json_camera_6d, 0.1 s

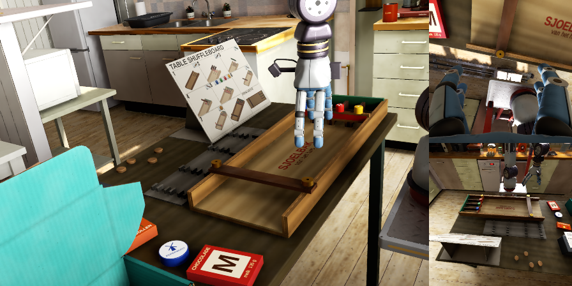R 210 -35 871, 12 91 40, 36 -41 84, 126, tips 18 -74 147, 18 74 147, -18 74 146, -18 -74 146. Base. Camera 543, -12 -91 -39
{"arm": {"position": [0.210, -0.035, 0.871], "rotation": [-0.925, -0.043, 0.379, 0.362, -0.411, 0.837], "gripper": 0.126, "thumb": [0.018, -0.074, 0.147], "index": [0.018, 0.074, 0.147], "middle": [-0.018, 0.074, 0.146], "ring": [-0.018, -0.074, 0.146]}, "base": [0.000, 0.000, 0.000]}

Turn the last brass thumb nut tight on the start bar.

{"done": true}
